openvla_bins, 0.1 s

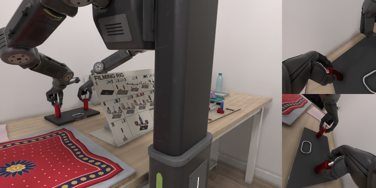R -323 33 1097, 1 97 23, -97 6 -24, 21, tips 12 23 104, 20 56 105, 5 57 106, -9 34 53, -18 33 48. L -432 58 974, -1 98 21, 82 13 -56, 20, tips 14 -22 105, 20 -54 105, 5 -57 105, -8 -33 53, -18 -33 48. Base. Camera 356, 1 -98 -22

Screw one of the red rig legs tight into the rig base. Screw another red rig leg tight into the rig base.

128 128 128 128 144 132 20 128 128 128 128 128 128 128 128 128 128 128 128 128 128 128 128 128 128 128 145 132 18 127 127 128 128 128 128 128 128 128 128 128 128 128 128 128 128 128 128
